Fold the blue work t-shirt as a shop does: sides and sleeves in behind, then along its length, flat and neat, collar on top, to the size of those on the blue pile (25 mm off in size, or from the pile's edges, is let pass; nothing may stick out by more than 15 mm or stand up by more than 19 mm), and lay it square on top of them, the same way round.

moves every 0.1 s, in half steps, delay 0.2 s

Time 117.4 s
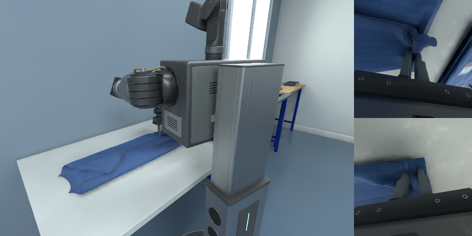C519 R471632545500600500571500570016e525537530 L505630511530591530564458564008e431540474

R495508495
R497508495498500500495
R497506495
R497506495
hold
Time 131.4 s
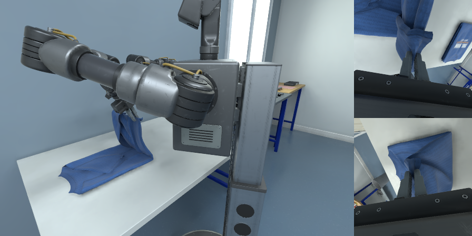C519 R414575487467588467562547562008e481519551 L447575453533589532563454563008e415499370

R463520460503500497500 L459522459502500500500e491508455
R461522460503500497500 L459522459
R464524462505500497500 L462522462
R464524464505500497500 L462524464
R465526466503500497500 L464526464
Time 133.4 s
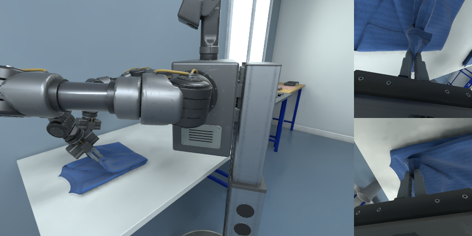C519 R380609454478595478567531568008e447532500 L413609420536586536561449561008e410520342

R475546475 L475546475502500500500
R478548477 L476546477502500500500
R480544478 L481544480501500498500
R484534483 L484536483
R489526488 L489526488
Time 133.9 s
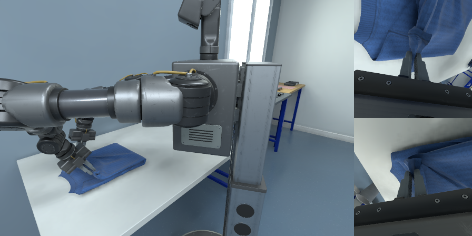C519 R375620449478595478567531568008e445537488 L407620414537585537560448560008e410526341

R492516494 L494516493
R495508497 L497508497
hold
hold
hold
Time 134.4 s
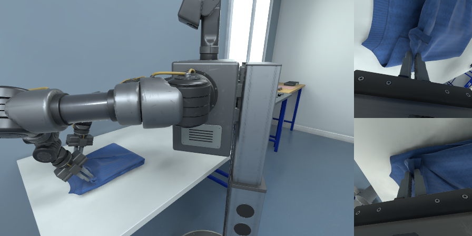C519 R373625447478595478567531568008e445541478 L405625412537585537560447560008e410530341

R504504501501500498500 L502504501505500495500
R509510504 L503508503510500491500
R512512505503500495500 L503510503513500486500
R510510508503500495510 L503506503515500486510
R507504502503500497500 L503502503512500489500
R502500501502500500522 L500498498505500495517
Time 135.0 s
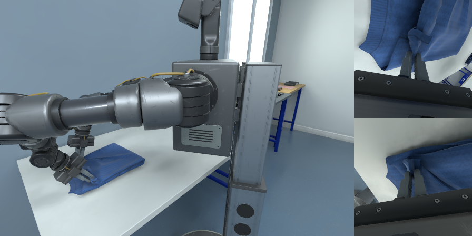C519 R374627447480596480568528568008e445542477 L406626413544578544556438555013e410535340

R500494498 L497492497
R498492499500500500506 L494490493498500500506
R498488499 L489486490497500503500
R497482497 L486482485494500508500
R498472499 L483474482490500511500
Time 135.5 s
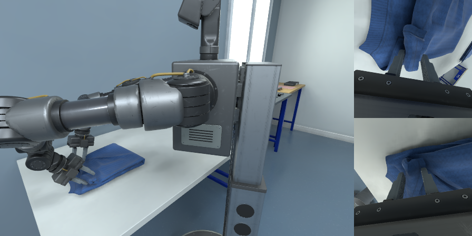C519 R374625447481596481568528568036e445541476 L404625411545577545555436555036e410534339

R500462500 L481466482485500516500
R506456507 L484460483480500519500
R514452513 L486456487477500522500
R517450518 L492452492475500525500
R522450523 L495452495475500525500
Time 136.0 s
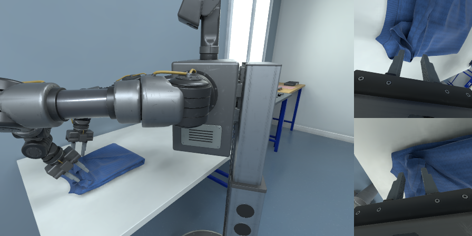C519 R375616448480596481568528568036e444535483 L400616407533588534562453562036e410522339

R525454525 L502456501475500525500
R524462523 L505462505477500522500
R516478515 L505476505483500515500
hold
hold
